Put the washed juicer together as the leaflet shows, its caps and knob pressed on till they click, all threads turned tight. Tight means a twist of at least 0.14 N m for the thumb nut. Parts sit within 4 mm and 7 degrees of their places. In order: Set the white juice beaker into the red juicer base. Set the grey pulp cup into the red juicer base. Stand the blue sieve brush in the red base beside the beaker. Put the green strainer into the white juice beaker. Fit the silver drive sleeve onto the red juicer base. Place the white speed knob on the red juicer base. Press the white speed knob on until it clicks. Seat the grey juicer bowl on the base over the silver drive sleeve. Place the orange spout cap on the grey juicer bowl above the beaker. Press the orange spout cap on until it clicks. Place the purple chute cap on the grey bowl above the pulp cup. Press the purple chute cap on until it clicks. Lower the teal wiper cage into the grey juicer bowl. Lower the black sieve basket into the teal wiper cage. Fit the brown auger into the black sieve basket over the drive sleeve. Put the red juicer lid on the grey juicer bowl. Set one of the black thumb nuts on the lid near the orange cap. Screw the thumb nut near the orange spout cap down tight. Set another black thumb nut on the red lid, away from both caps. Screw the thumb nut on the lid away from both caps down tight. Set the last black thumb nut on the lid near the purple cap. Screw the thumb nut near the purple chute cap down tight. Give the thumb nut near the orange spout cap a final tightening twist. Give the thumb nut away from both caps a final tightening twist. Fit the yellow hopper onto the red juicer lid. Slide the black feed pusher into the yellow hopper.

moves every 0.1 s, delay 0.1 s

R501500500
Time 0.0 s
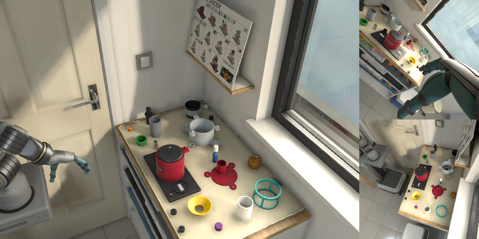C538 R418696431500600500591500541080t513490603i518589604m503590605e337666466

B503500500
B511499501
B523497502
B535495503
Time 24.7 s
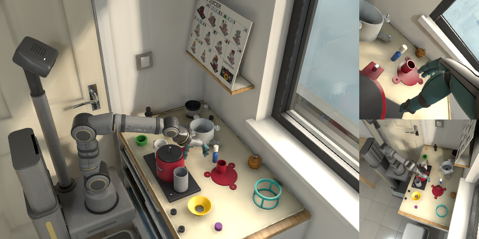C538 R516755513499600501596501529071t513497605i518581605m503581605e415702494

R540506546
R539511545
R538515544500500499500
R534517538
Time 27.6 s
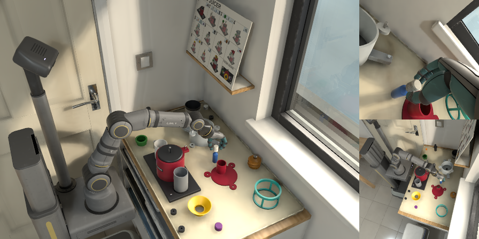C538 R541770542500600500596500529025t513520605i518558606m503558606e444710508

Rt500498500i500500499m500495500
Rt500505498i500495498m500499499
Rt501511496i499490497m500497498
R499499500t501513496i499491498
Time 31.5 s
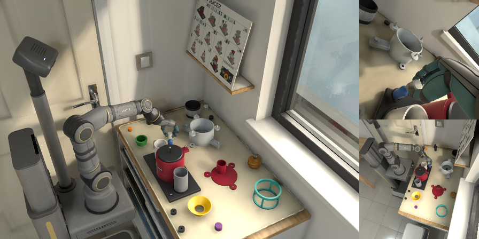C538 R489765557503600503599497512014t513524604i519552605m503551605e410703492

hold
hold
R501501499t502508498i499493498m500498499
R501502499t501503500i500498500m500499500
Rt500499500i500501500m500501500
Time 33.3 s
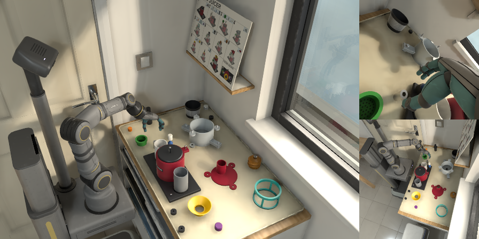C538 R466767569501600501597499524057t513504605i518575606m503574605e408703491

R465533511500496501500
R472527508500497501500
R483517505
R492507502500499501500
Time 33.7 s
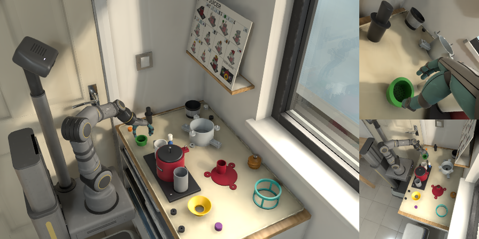C538 R455778573501600500596499528057t513504605i518575606m503574605e408703493

hold
R501500500
hold
Rt500496500i500503499m500504500
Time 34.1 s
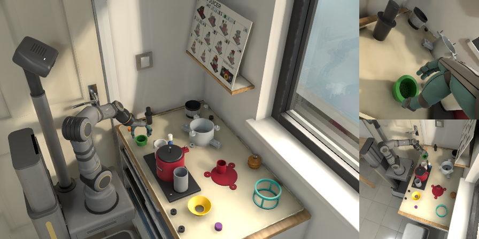C538 R453780574500600500596500529057t513504605i518575606m503574605e408703493

R501503500t500491500i500508499m500509500
R501506500
R501509499i500506500
R501510499
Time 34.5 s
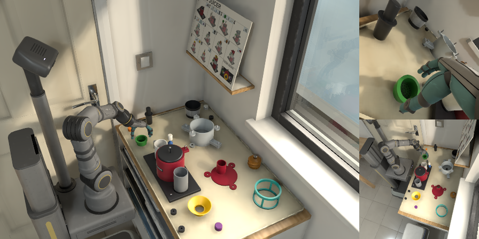C538 R453781574500600500596500529073t513496605i518582605m503582605e409703494

R501510500
R501509500
R501506500
hold
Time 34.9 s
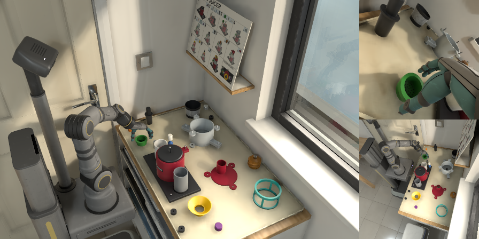C538 R453785574500600500596500529075t513495605i518583605m503583605e410703495

hold
hold
R501501499t500502500i500497500m500497500
Rt500508500i500491500m500491500
R500501500t500511500i500488500m500488500
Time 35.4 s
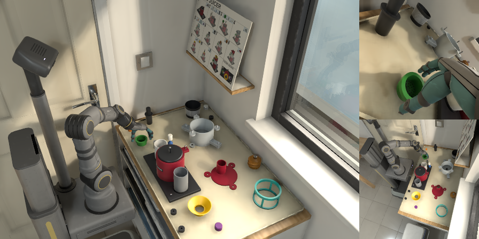C538 R453785574500600500596500529073t513496605i518582605m503582605e410703496

Rt500511500i500488500m500488500
R500500500t500510500i500488500m500488500
R501497499t500498500i500501500m500488500
R501484499t500507500i500497500m501500500
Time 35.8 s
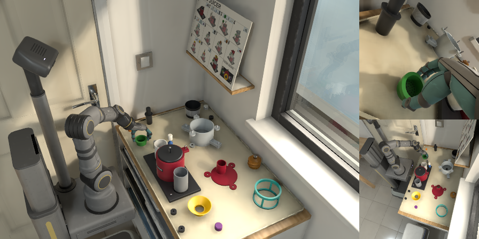C538 R453786574500600500596500529053t513504605i518571605m503570605e410703496

R503469498t500517499i499493499m501500499
R506454495t501527498i499487499m501499499
R511447490t501522498m500495499
R519448482t501522497i500485498m500491498
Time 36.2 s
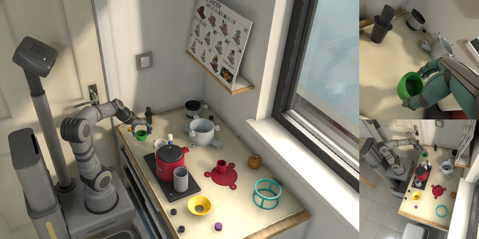C538 R454774573500600500596500529052t513506605i518572605m504571605e407703492

R527454473t501521497i500484498
R532464465e492506477
R535473459m500493499
R537483456
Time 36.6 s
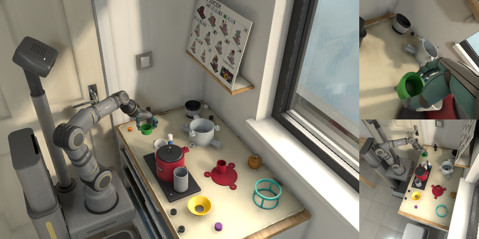C538 R461760565500600500596500529052t513506605i518571605m503570605e403705484

R538493455
R535503462
R529510471
R519509484
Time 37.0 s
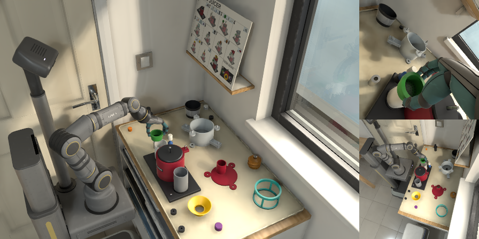C538 R476756548500600501596500529052t513506605i518571605m503570605e401707478

hold
hold
R501500500
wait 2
R501502499503500500500
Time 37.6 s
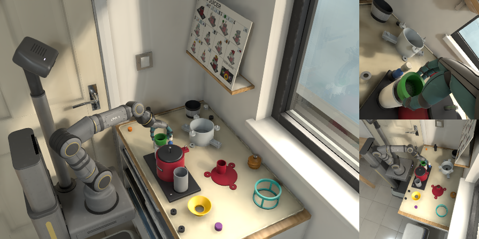C538 R479758545500600500596500529052t513506605i518571605m503570605e401707478

R500505499505500501500
R500508499505500501500
R501509499
R501507499
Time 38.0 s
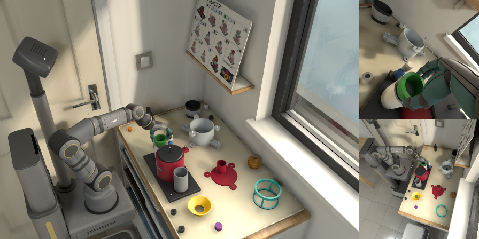C538 R479760545499600505596499529052t513506605i518571605m503570605e400707477

hold
hold
R501500500
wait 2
R501503500
R501506500
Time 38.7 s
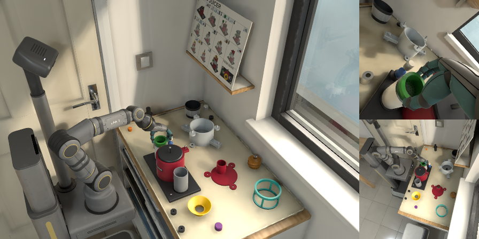C538 R479762545499600505596499529052t513506605i518571605m503570605e400707477

R501509500
R501509500
hold
hold
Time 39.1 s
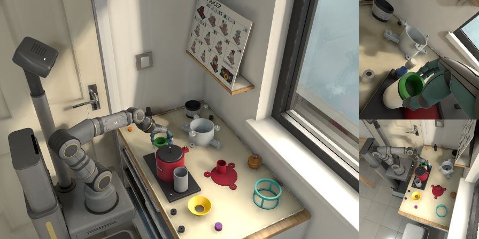C538 R479764545499600505596499529052t513506605i518571605m503570605e400707477

hold
R501501500t502517498i499489499m501495499
R501502500t501506500i500496500m500498500
Rt500499500i500501500m500501500
Rm500502500
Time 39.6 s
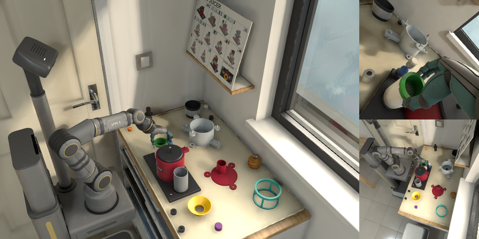C538 R479765545499600505596499529053t513505604i518571605m503570605e400707478

Rt499499500i500502500m500502500
R500499500t500498500i500502500m500503500
R499489503t500495500i500507500m500506500
R498478508t500493500i500508500m500508500
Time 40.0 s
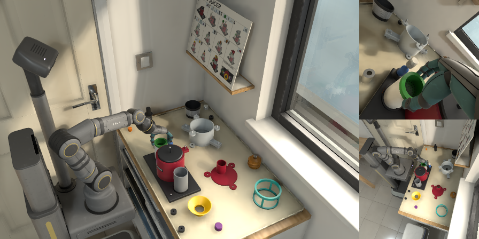C538 R479765545499600505596499529057t513503604i518573605m503573605e400707478

R495475523499500500500t500495500m500507500
R491483538497500500500i499503500
R486501545496500500500
R484519542497500499500
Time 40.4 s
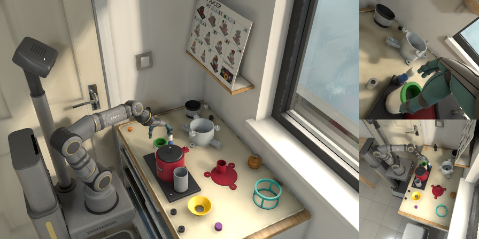C538 R477758552499600504596500529071t513497604i518581605m503581605e402706481

R486535530498500499500
R489544519
R494542510
R497533504
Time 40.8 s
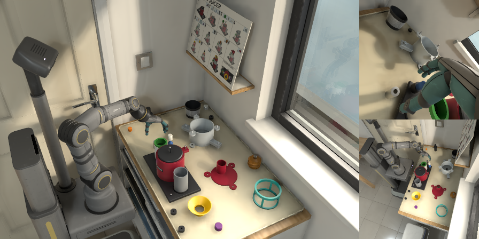C538 R472768564500600500596500529071t513497604i518581605m503581605e407704489

R500519501
hold
R501502499
hold
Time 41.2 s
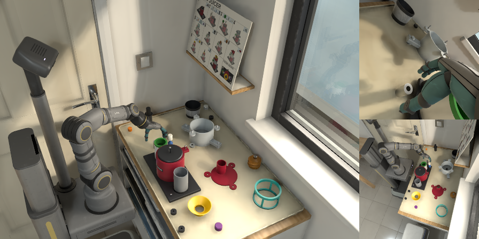C538 R471777565500600500596500529071t513497604i518581605m503581605e409703492

hold
R501508500t500503500i500497500m500497500
R501515500t500509500i500491500m500491500
R501519500t500512500i500488500m500488500
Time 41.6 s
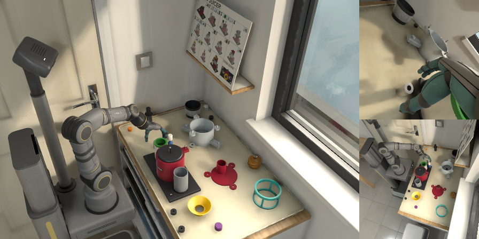C538 R471779565500600500596500529069t513498605i518580605m503580605e409703492

R500517500t500512500i500488500m500488500
R500511500t500502500i500499500m500499500
Rt500508500i500495500m500498500
Rt500503500m500497500
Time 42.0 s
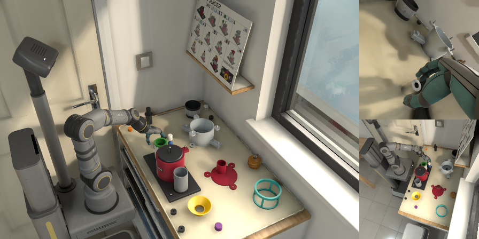C538 R471784565500600500596500529048t513509605i518570605m503570605e410703494

hold
Rt500503500i500497500m500498500
R501500499t500501500m500498500
R501501499t500507500i500493500m500493500
R501502500t500511500i500488500m500488500
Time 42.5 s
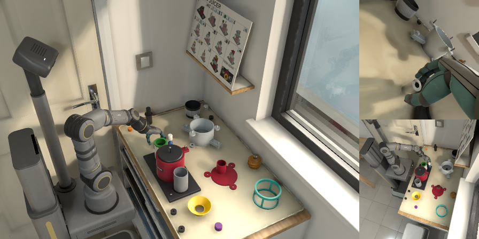C538 R471784565500600500596500529039t513513605i517565605m503566605e410703494

R501502500t500512500i500488500m500488500
Rt500511500i500488500m500488500
Ri500494500m500495500
Rt500498500i500500499m500495500
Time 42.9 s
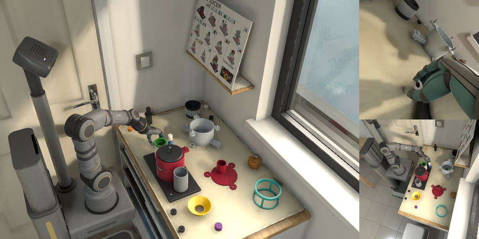C538 R471785565500600500596500529019t513523605i517554606m503555605e411703495

Rt500506498i500495498m500500499
R501498500t501512496i500491497m500498498
R501483499t502519494i499488496m501497498
R502465498t502518494i499487496m501496498
